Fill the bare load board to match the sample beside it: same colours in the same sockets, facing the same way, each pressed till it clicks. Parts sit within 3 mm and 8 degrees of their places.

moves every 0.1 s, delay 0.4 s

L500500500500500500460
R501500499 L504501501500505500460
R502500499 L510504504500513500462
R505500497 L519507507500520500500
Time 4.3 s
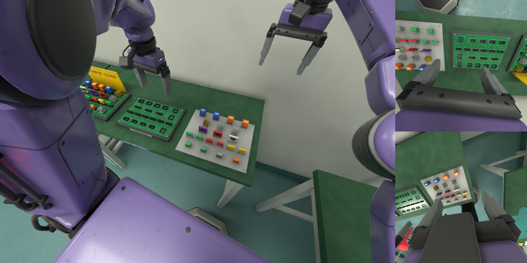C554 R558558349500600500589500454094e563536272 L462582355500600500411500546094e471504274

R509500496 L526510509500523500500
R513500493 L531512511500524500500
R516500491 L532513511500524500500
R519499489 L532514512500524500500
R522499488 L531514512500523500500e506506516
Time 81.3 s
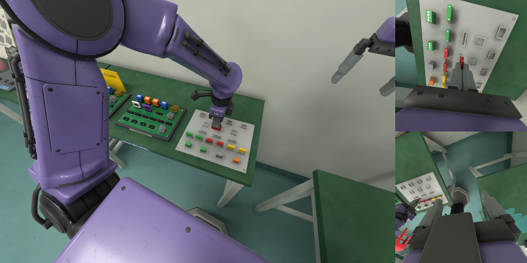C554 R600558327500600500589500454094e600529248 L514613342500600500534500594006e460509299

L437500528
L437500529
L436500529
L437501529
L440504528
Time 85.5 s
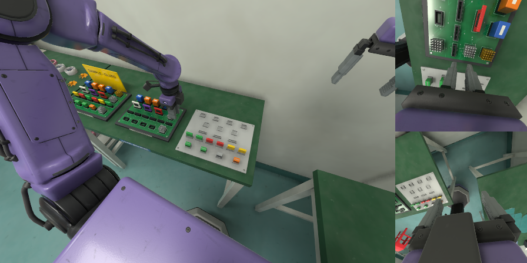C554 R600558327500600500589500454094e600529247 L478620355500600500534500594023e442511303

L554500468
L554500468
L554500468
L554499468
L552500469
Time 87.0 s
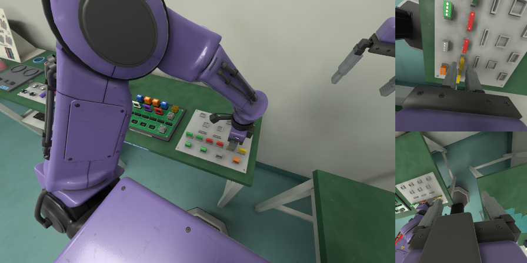C554 R600558327500600500589500454094e600529247 L533625323500600500534500594023e478514294

L500508500
L500515500
L500517500
L500513500
hold
hold
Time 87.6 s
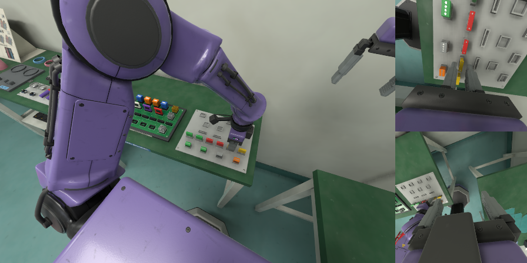C554 R600558327500600500589500454094e601530248 L533627323500600500535500594023e479515295

L500500500
L500500500501500500477
hold
hold
hold
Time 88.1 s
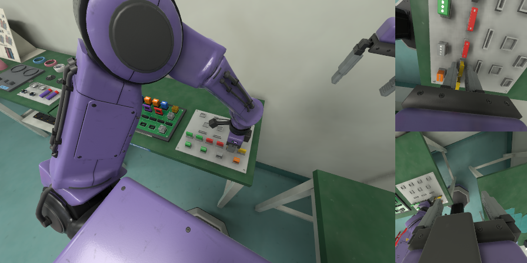C554 R600558327500600500589500454094e601529247 L533631323500600500535500594021e481516296

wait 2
L500494500
L500487500
L499473501
L494463502
L478463509
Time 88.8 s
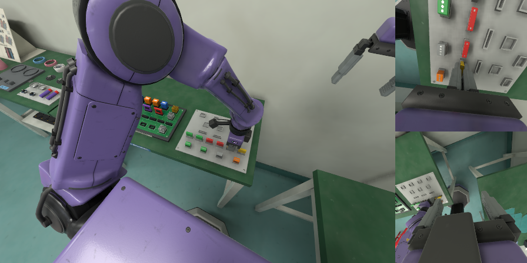C554 R600558327500600500589500454094e600530247 L533630323500600500535500594008e481516295

L461471516
L447484523e460487502
L441494526e461490504
L439499526e462493505
L439501526e462496505
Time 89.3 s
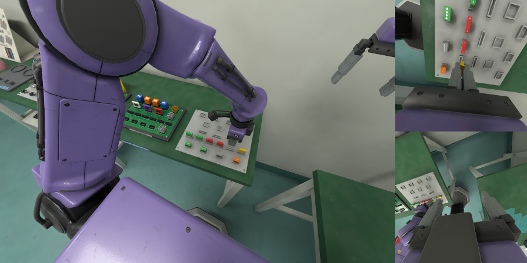C554 R600558327500600500589500454094e600530248 L529618325500600501535499594008e470509293

L440500526e462498504
L439501526e463499504
L439500526500500501500e464500503
L439500526
L439500526
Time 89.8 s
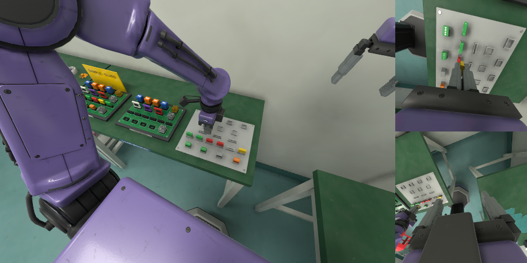C554 R600558327500600500589500454094e600529248 L501615337501600500535500594008e452506294

L439500526
L439501527
L439501527e476505500
L439501527e487503499
L439500527e492502500
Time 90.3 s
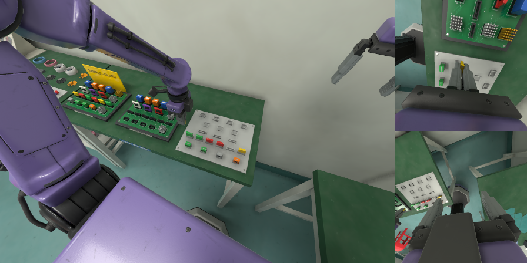C554 R600558327500600500589500454094e601530247 L475615348501600500535500594008e436507296

L439499526e490504503
L438499526e486507506
L438500527e491507509
L438501527e500507513
L441503526e507508517
